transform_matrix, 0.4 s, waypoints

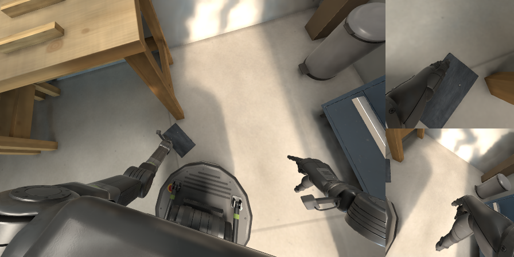R 307 -299 463, -19 0 -98, 97 18 -19, 72, tips 15 -12 123, 15 106 124, 6 44 75, -10 40 66, -22 38 60. L 390 299 66, 64 -35 -68, 31 -70 64, 31, tips 56 -104 75, 27 -143 97, 4 -156 98, -18 -146 96, -39 -123 85. Base. Head 15 50. Camera 287 19 1011, 19 17 -97, 23 -97 -12
right matrix: -0.174 0.966 -0.191 0.307 0.984 0.177 0.002 -0.299 0.036 -0.187 -0.982 0.463; gripper: 0.072; thumb: 0.015 -0.012 0.123; index: 0.015 0.106 0.124; middle: 0.006 0.044 0.075; ring: -0.010 0.040 0.066; little: -0.022 0.038 0.060
left matrix: 0.703 0.305 0.642 0.390 0.620 -0.704 -0.345 0.299 0.347 0.641 -0.685 0.066; gripper: 0.031; thumb: 0.056 -0.104 0.075; index: 0.027 -0.143 0.097; middle: 0.004 -0.156 0.098; ring: -0.018 -0.146 0.096; little: -0.039 -0.123 0.085
base: 0.000 0.000 0.000
head: 0.261 0.872

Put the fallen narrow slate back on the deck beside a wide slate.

right matrix: -0.174 0.966 -0.191 0.307 0.984 0.177 0.001 -0.298 0.035 -0.188 -0.982 0.463; gripper: 0.071; middle: 0.006 0.043 0.074; little: -0.021 0.039 0.060
left matrix: 0.769 0.207 0.605 0.410 0.535 -0.726 -0.431 0.275 0.351 0.655 -0.669 0.067; gripper: 0.027; thumb: 0.056 -0.103 0.075; middle: 0.004 -0.148 0.107; ring: -0.018 -0.142 0.100
